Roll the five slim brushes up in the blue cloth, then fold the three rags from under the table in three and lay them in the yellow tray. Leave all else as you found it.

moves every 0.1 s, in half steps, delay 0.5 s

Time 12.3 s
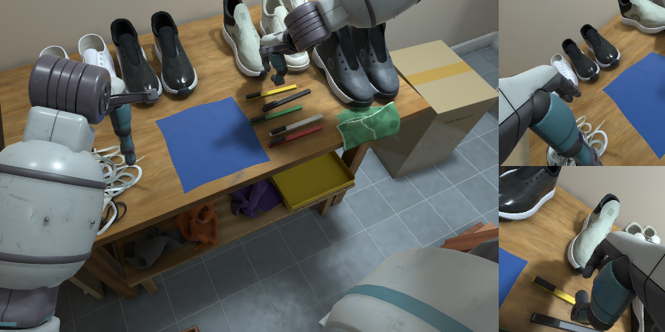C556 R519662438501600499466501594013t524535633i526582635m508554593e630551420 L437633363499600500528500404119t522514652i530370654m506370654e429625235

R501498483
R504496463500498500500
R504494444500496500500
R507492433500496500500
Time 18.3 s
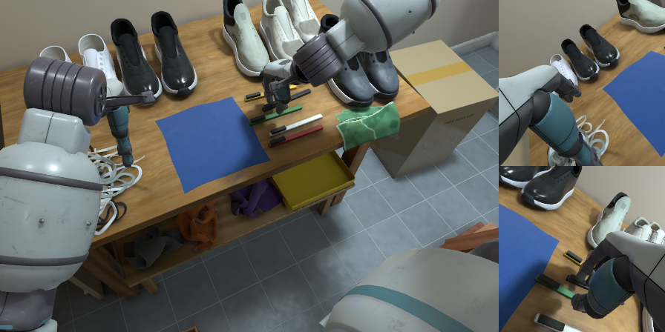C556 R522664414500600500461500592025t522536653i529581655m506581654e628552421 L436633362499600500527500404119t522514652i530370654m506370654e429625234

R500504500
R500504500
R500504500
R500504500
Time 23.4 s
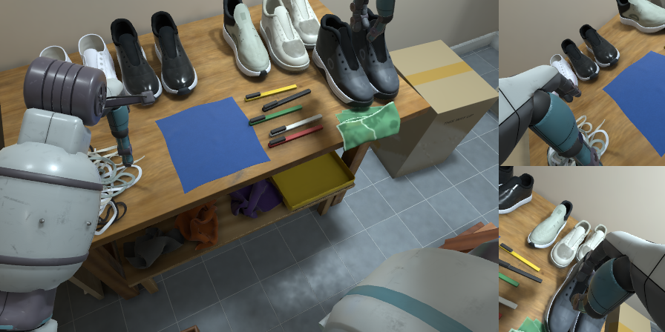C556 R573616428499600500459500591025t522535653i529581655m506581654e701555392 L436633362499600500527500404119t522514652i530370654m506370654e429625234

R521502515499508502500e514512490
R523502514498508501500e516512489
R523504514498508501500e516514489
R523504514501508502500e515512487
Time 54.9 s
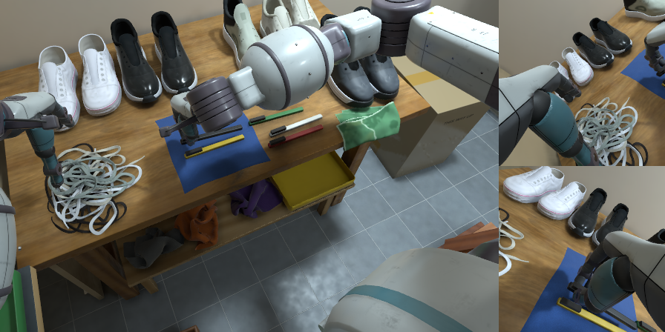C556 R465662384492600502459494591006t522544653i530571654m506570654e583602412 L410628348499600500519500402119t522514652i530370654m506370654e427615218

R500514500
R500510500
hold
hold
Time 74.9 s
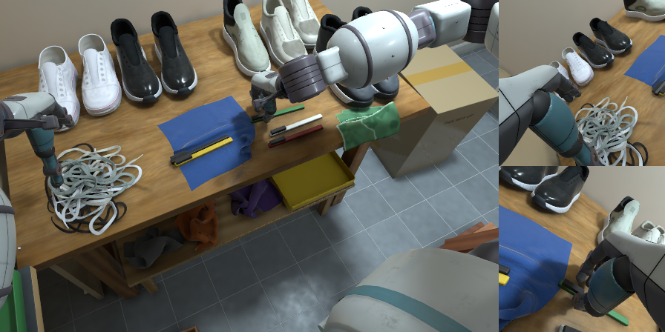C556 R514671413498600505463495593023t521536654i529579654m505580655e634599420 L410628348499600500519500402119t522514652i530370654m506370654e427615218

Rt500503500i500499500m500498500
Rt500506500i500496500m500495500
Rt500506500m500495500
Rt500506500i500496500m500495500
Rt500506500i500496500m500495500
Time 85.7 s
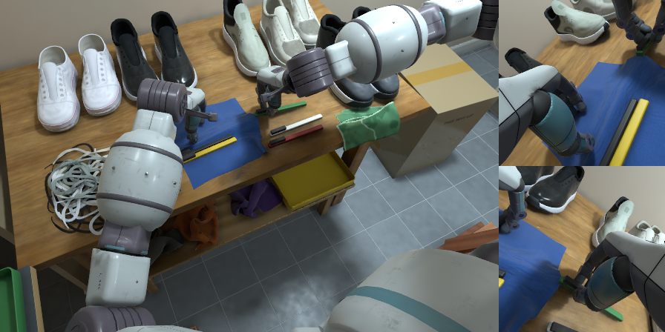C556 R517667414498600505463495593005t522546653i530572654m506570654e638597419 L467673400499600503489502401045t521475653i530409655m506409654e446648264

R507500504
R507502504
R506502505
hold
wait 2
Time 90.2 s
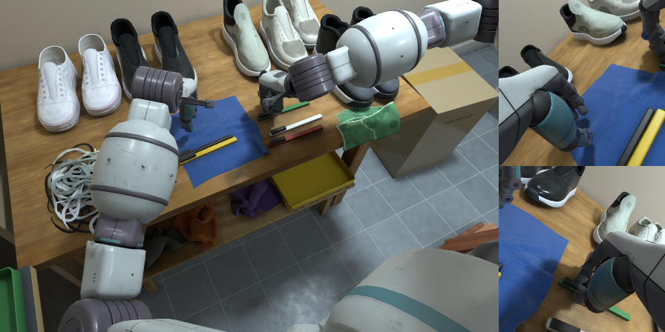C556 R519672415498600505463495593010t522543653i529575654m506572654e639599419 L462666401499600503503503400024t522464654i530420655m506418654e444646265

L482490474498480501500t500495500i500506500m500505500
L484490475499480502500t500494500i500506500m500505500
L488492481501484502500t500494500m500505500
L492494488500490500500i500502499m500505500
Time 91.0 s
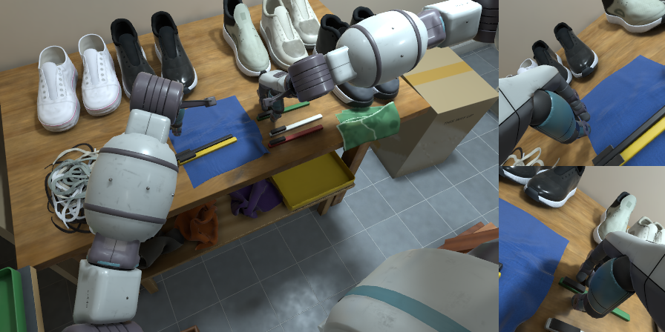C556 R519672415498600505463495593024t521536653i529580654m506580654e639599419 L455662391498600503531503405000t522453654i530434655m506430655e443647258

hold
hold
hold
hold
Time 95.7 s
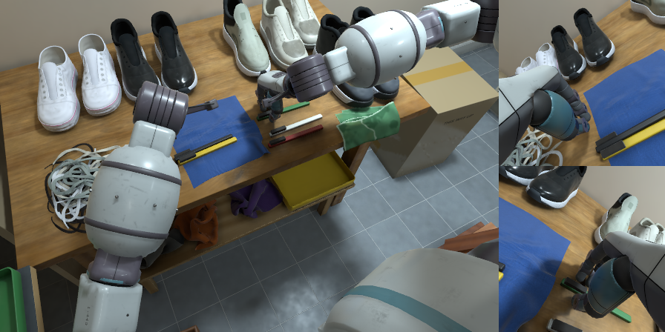C556 R518672414498600505462495592024t521536653i530580654m506580654e638599419 L452661381498600503551504414000t521449653i530434655m506434655e444649251

R494500500 L498534486498490501500m500500499
R494500500500498500500 L503540495
R496502499 L504538501
R496500499 L502528501
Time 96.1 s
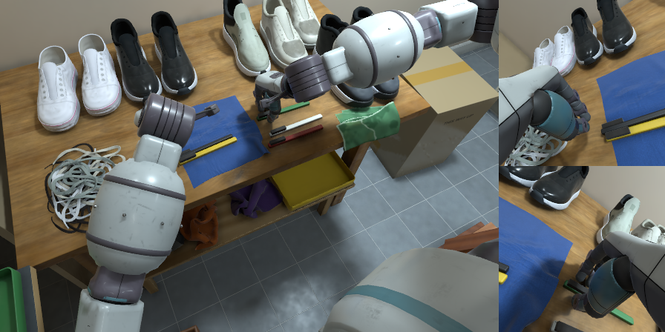C556 R516672414498600505461495592024t521536653i530580654m506580654e637599419 L449663372498600503566504425000t521449653i530434655m506434655e445650245

L502516501
hold
hold
hold
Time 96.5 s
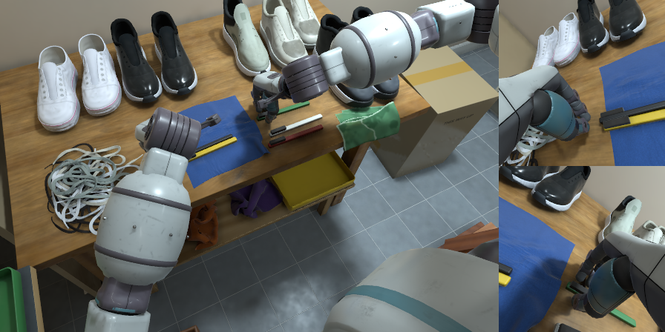C556 R515672414498600505460495592024t521536653i530580654m506580654e636599419 L449669370497600502570503428000t521449653i530434655m506434654e446652243

Rt500502500i500499500m500498500 L501500502
Rt500505500i500496500m500495500 L503500503
L508500506
Rt500504500i500496500m500495500 L510500505
Rt500504500i500496500m500495500 L510500505
Rt500504500i500496500m500495500 L510500505
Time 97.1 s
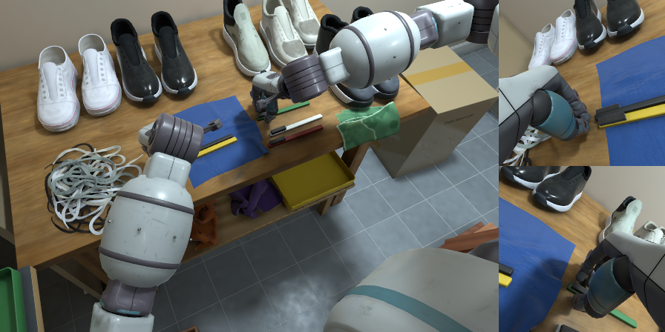C556 R515672414498600505460495592024t521536653i530580654m506580654e636599419 L450672371497600502569504428000t521449653i530434655m506434654e448654242

Rt500504500i500496500m500495500 L511500507
Rt500499500i500496500m500500499 L511500507
Ri500496500m500500499 L511500507
Rt500506498i500498499m500497499 L511500507e498498509
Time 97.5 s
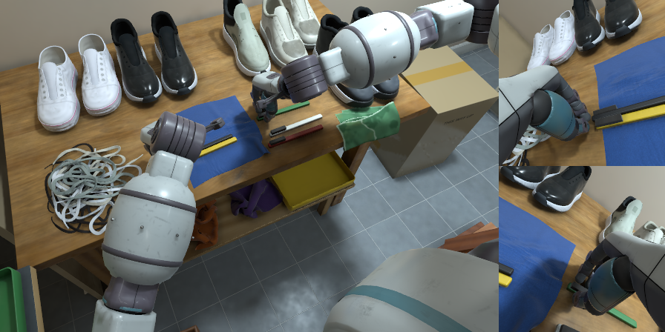C556 R515672414498600505460495592015t522540653i530576654m506575655e636599419 L451672371497600502569504428000t521449653i530434655m506434654e448654243

Rt501513497i499496498m500495499 L511500507
Rt501517495i499494497m500494498 L510500505
Ri499493497 L510500505
Rt501514496i500492497 L510500505
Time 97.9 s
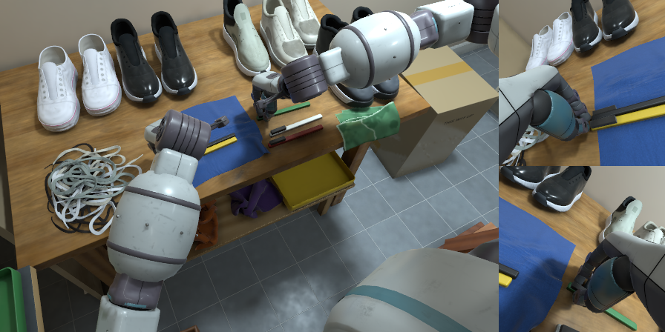C556 R515672414498600505460495592009t522542654i530572655m506571654e636599419 L454672373497600502569504428000t521449653i530434655m506434654e449655245

L508500506
L506500505
hold
L502500501
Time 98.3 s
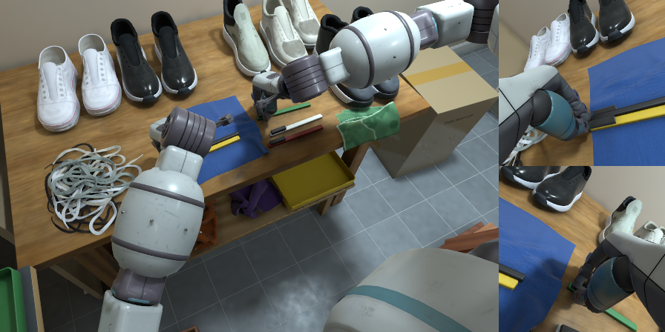C556 R515672414498600505460495592006t522544653i530571654m506570655e636599419 L456672374497600502569504428000t521449653i530434655m506434654e449655247

hold
hold
L502500501
L506500505
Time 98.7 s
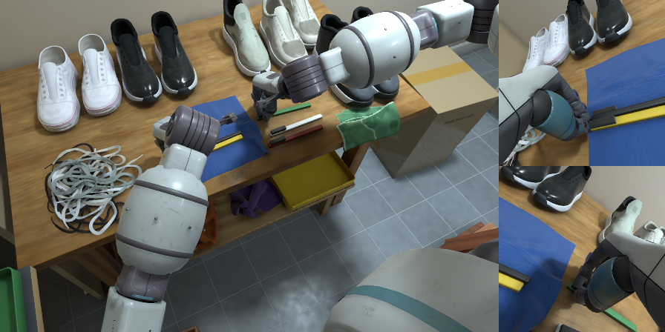C556 R515672414498600505460495592006t522544653i530572654m506570654e636599419 L457672375497600502569504428000t521449653i530434655m506434654e450656248

L508500506
L509500508
L509500510
L511500509
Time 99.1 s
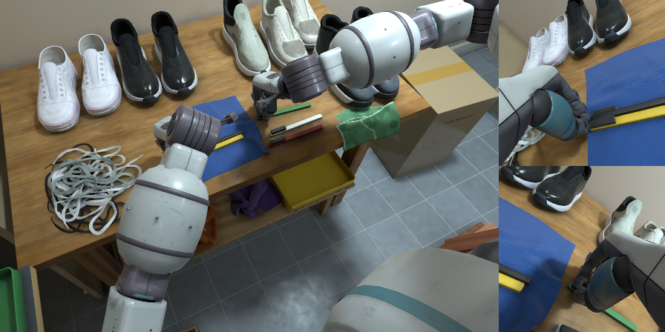C556 R515672414498600505460495592006t522544653i530572654m506570654e636599419 L458672375497600502569504428000t521449653i530434655m506434654e450656249

L508500506
L506502505
hold
L502500499
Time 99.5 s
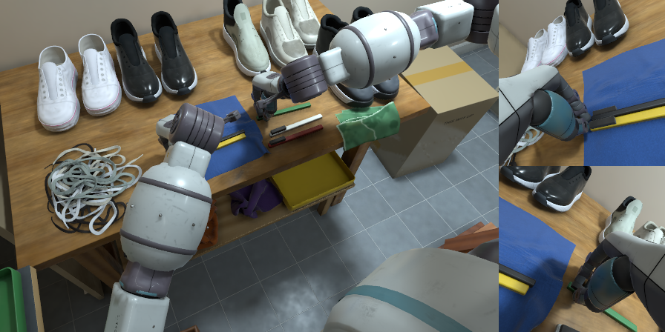C556 R515672414498600505460495592006t522544653i530572654m506570654e636599419 L460672377497600502569504428000t521449653i530434655m506434654e451657251

hold
hold
R500498500 L493486496
R500496500 L484468490
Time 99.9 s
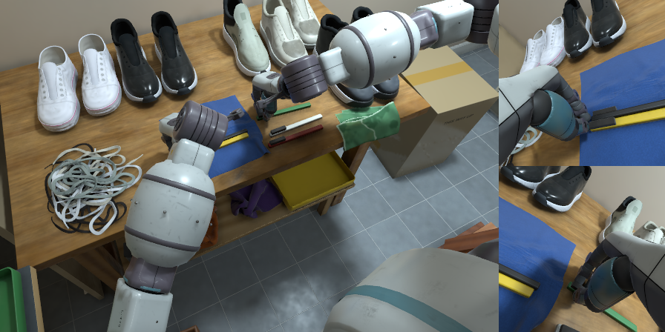C556 R515672414498600505460495592006t522544653i530572654m506570654e636599419 L461672378497600502569504428000t521449653i530434655m506434654e452657252

R500492500 L472450483500508500500
R500490500 L462442478498516499500e462460476
R500488500 L453438476498522499500e455452469
R500490500t500513496m501493497e499488502 L451440477497524497500e459452466
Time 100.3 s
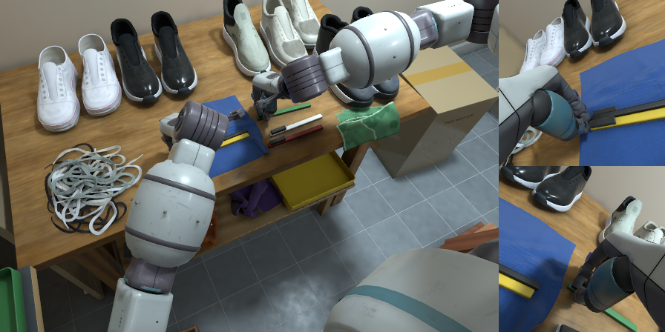C556 R515672414498600505460495592006t522544653i530572654m506570654e636599419 L461672378497600502569503428000t521449653i530434655m506434654e452657252

R500490500 L451442477499526496500e463452467
R500490500 L449440478499526496500
R500490500 L448448474497524497500
R500488500 L443454469499522498500
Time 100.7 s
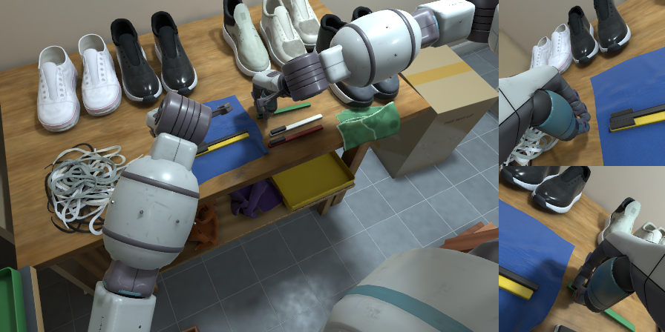C556 R515670414498600505460495592006t522544653i530571654m506570654e636599419 L454661374497600502564503423000t521449653i530434655m506434654e447652250

R500488500 L440464466499520498500
R499490498 L437470463500518500500
R500490500 L435472463500518500500
R500490500 L435474463500518500500
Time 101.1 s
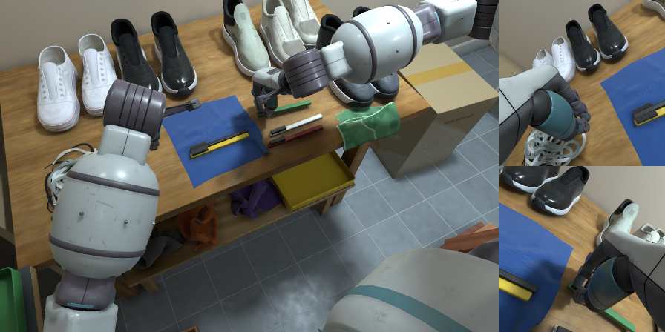C556 R515668414498600505460495592006t522544653i530571654m506570654e636597420 L443648368499600500546500411000t521449653i530434655m506434654e437640241

R500488500 L435474463499518498500
R500490500 L437476463499516498500
R500492500 L450478471502512499500
R500494500 L467486481500510500500
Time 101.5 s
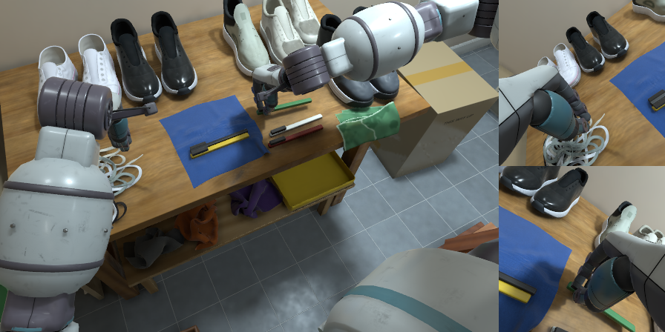C556 R515666414498600505460495592006t522544653i530571654m506570654e636596420 L431641362499600500535500406000t521449653i530434655m506434654e433634234

L483494491
L493498498
hold
hold
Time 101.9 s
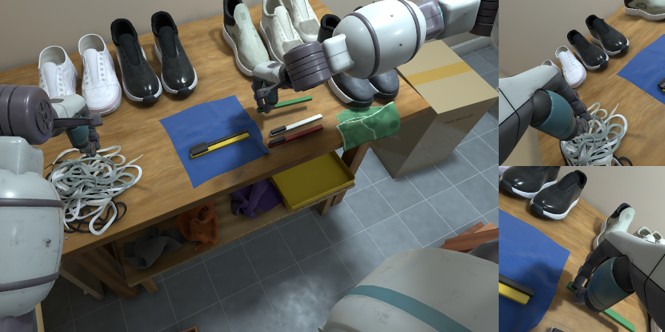C556 R515663414498600505460495592006t522544653i530571654m506570654e636595420 L418636354500600500522500403000t521449653i530434655m506434654e430627226

R485500492
R470500482500498500500e463500503
R452500473500496500500e449502503
R442500467500496500500e438504502
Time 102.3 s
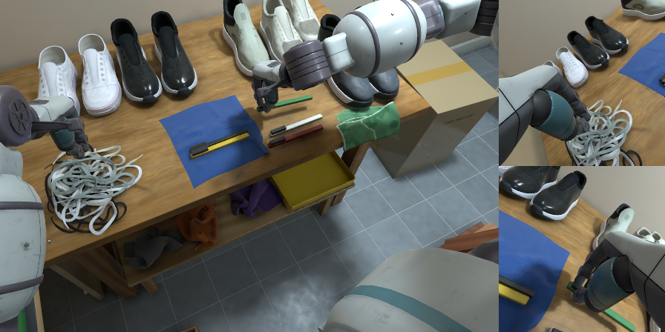C556 R515663414498600505460495592006t522544653i530571654m506570654e636595420 L414634353500600500519500402000t521449653i530434655m506434654e430625224

R437500464501496502500e433508499
R437500464501496502500e432510497
R435498465499496502500e431510493
R435498465e431508492
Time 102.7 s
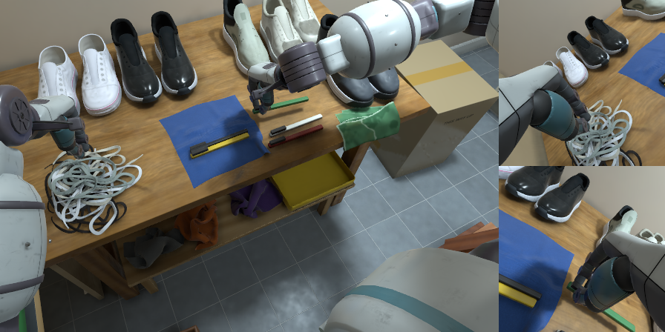C556 R509663411498600505459495591006t522544653i530571654m506570654e630595421 L414634353500600499519499402000t521449653i530434655m506434654e430624224

R437498463500496500500e433506491
R439500462500496500500e434508488
R437500464501496502500e438510487
R437500464501496502500e437506485
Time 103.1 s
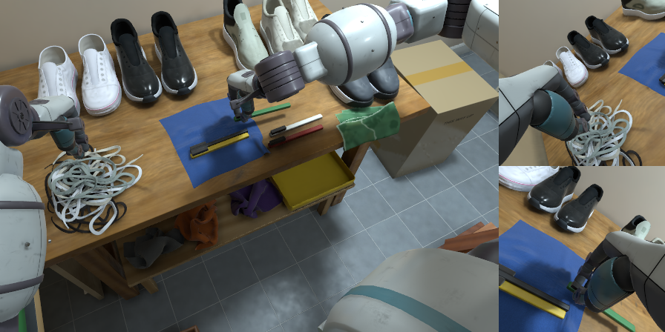C556 R497663404497600505457495590006t522544653i530571654m506570654e619597421 L414634353500600499519499402000t521449653i530434655m506434654e430625224

R439500464499496502500e437504483
R440498466499496502500
R452500473
R468498483500498500500
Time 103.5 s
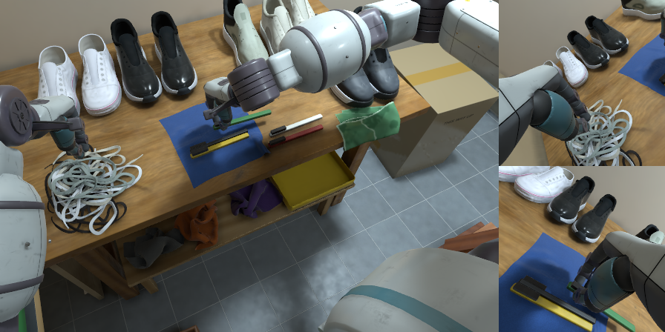C556 R482663396496600504454495589006t522544653i530571654m506570654e600599418 L414634353500600499519499402000t521449653i530434655m506434654e430624224

R485498492
R495500497
R500500500501500502500
R500500500
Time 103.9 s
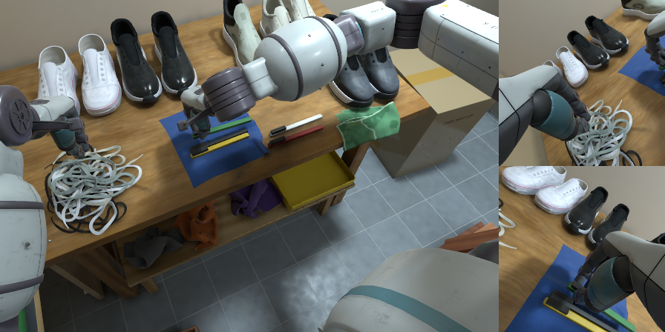C556 R470663390496600503452495588006t522544653i530571654m506570654e590600415 L414634353500600499519499402000t521449653i530434655m506434654e430625224

hold
R500506500
R498510501
R499516502501502498500
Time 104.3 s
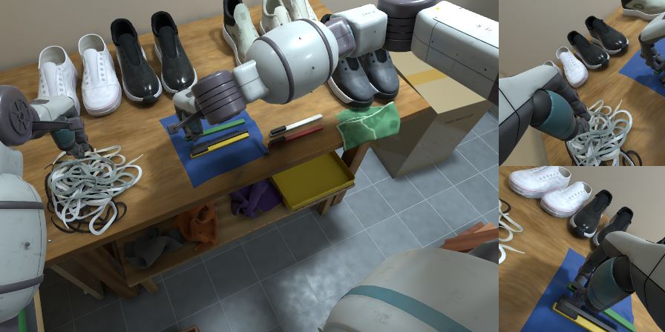C556 R467663388496600503452495587006t522544653i530571654m506570654e586600414 L414634353500600499519500402000t521449653i530434655m506434654e430625224

R499518502501504498500e488502495
R499522502501504498500i500493498m500492496e488502495
R497520505501504498500
R499516502
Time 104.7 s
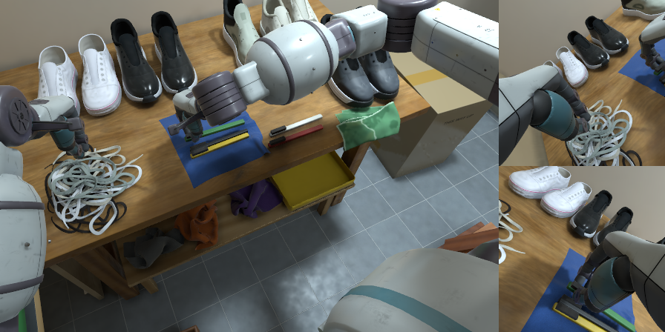C556 R467664388495600503452495587006t522544653i530571654m506570654e586601414 L414634353500600499519500402000t521449653i530434655m506434654e430625224

R499510502502502499500
R500506500
R500502500
hold
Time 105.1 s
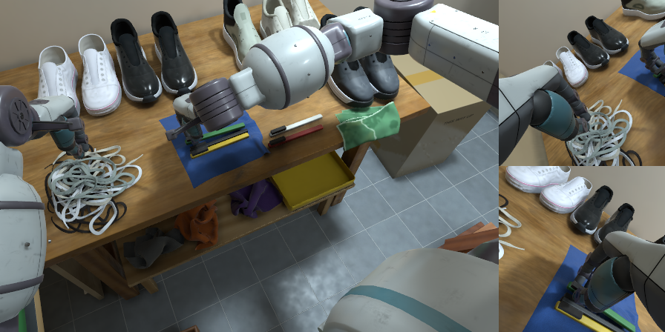C556 R467667389497600504454495588006t522544653i530572654m506570654e584602413 L414634353500600499519499402000t521449653i530434655m506434654e430625224

hold
hold
Rt500506498i500496499m500496498
Rt501500500i500499500m500499500
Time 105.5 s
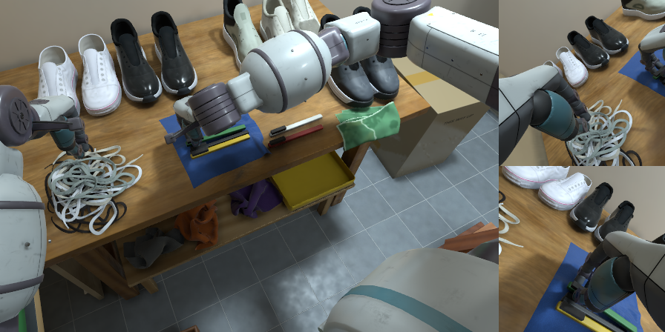C556 R467670389498600505455494589006t522544653i530572654m506569654e583603412 L414634353500600499519500402000t521449653i530434655m506434654e430625224

Rt500499500i500501500m500501500
hold
Rt499500500i500502500m500501500
Rt500499500m500502500
Rt500496500i500505500m500505500
Ri500504500
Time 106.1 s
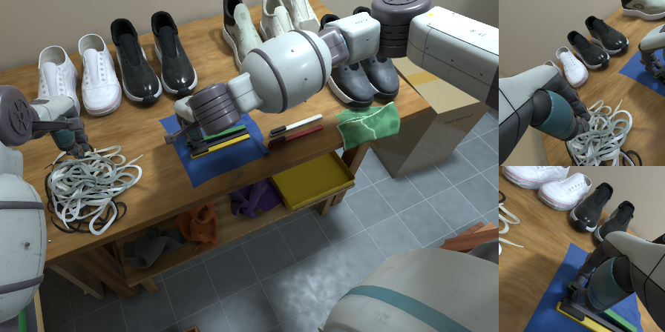C556 R467669389498600505455494589008t522543654i530572655m506570654e583603412 L414634353500600499519500402000t521449653i530434655m506434654e430625224

Ri500502500
hold
hold
hold
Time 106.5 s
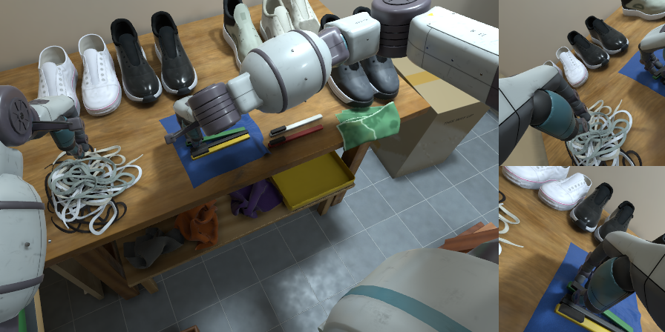C556 R467669389498600505455494589011t522542654i530574655m506572654e583603412 L414634353500600499519500402000t521449653i530434655m506434654e430625224

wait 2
R500482500
R504466501
R525460505m500501500
R551470510e544476520
R571482514498502501500t499500500m500501500
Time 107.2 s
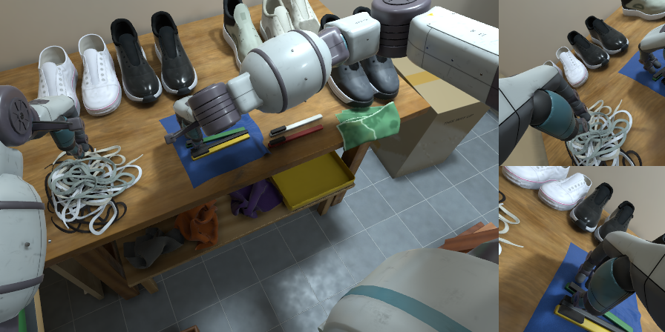C556 R467669389498600505455494589017t522539653i530577655m506576654e583603412 L414634353500600499519500402000t521449653i530434655m506434654e430625224

R578494516
R580502516499502498500e572500518
R578500516e572492516
R577500514e575490515
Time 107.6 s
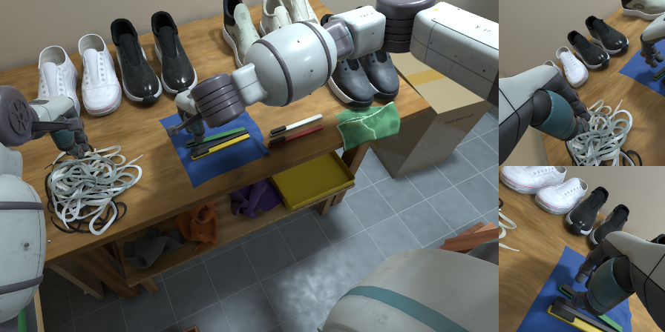C556 R470663390498600505455494589018t522538653i530577655m505576654e585601414 L414635353500600500519500402000t521449653i530434655m506434654e430625224

R577500514e577492513
R580502516499502498500e578494510
R578500516e579494508
R578500516500502500500e580492503
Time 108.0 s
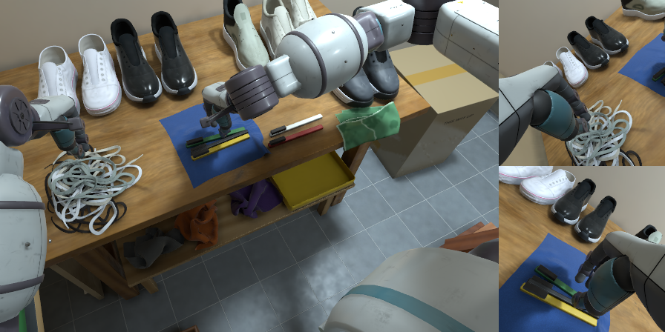C556 R488661393497600505456494590018t521538654i530577655m505577654e604598419 L414634353500600500519500402000t521449653i530434655m506434654e430624224

R577502514e582492501
R575508513e579494497
R567520513498502499500e569500494
R540528509
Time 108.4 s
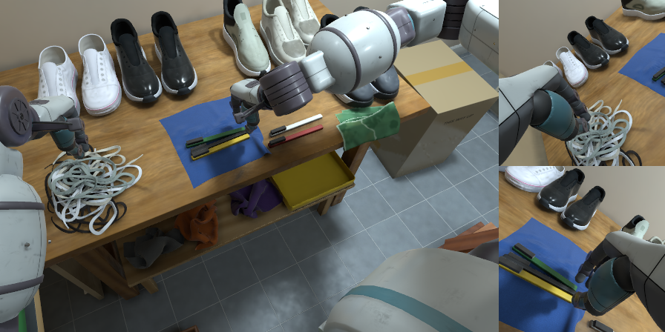C556 R503662395498600505456494590018t521538654i530577655m505577654e617597420 L414634353500600500519500402000t521449653i530434655m506434654e430625224

R513532502 Lt500498499
R500520500
R498508501
hold
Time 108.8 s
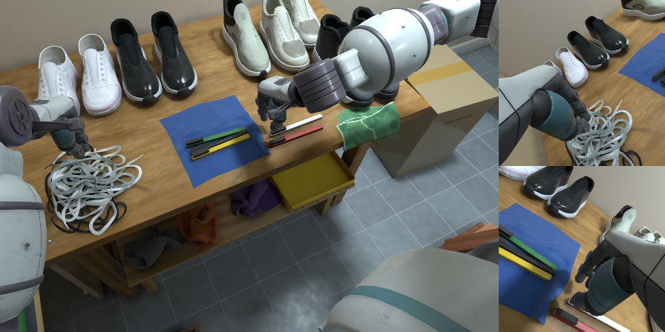C556 R520663398497600505457494590018t521538654i530577655m505577654e634596420 L414634353500600500519500402000t521449653i530434655m506434654e430625224

Lt500497499
Rt500499500i500501500m500502500
R502502499
R504506499m500501500
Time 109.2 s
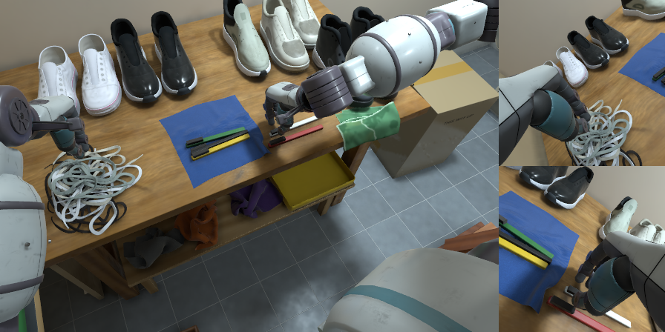C556 R523668399498600504458495590018t521538654i530577655m505577654e640598419 L414635353500600499519500402000t521449653i530434655m506434654e430625224

hold
hold
hold
R500506500
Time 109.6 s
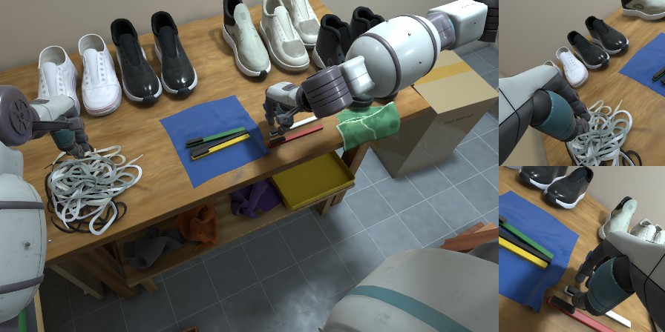C556 R523668399498600504458495590019t521538654i530577655m505578654e640598419 L414634353500600499519500402000t521449653i530434655m506434654e430625224

R500514500
R500518500
R500516500
hold
hold
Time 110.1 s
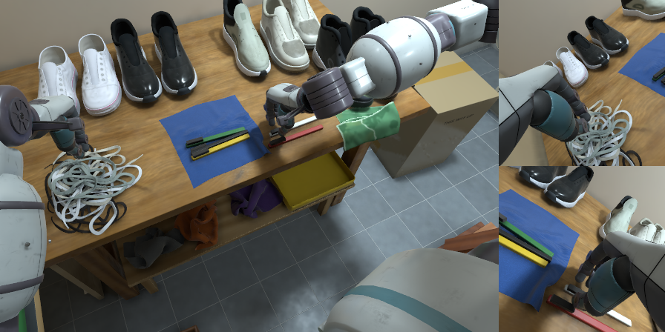C556 R523669399498600504458495590020t521537654i530578655m505578654e640599419 L414634353500600499519500402000t521449653i530434655m506434654e430625224

hold
Rt500505500i500496500m500497500
Rt500506500i500495500m500495500
Rt500506500i500495500m500495500
